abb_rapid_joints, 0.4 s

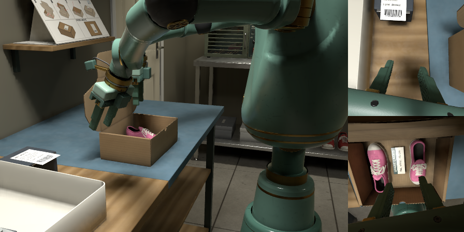R joints 83 8 -94 68 112 -98 83, 511 -26 177, 0 -1 -100, 12 -99 1, 45. L joints 99 58 -120 112 75 -60 69, 490 286 188, 43 -5 -90, -25 -97 -7, 45. Torso joints 447. Base. Camera 26 1142 487, 28 -92 -28, -96 -29 1
T_ROB_R: MoveAbsJ [82.9,8.2,-94.4,67.8,112.5,-97.8,83.4], vmax, fine, tool0;
T_ROB_R: g_MoveTo 45.1;
T_ROB_L: MoveAbsJ [99.1,57.5,-120.1,112.1,74.8,-59.8,68.8], vmax, fine, tool0;
T_ROB_L: g_MoveTo 44.8;
Set_torso [446.9];
Set_base [0.0,0.0,0.0];

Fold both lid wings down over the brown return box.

T_ROB_R: MoveAbsJ [88.4,23.3,-88.9,82.2,120.8,-108.7,58.5], vmax, fine, tool0;
T_ROB_L: MoveAbsJ [103.2,46.3,-117.0,98.5,101.7,-64.4,28.8], vmax, fine, tool0;
Set_base [-0.2,-0.1,0.0];
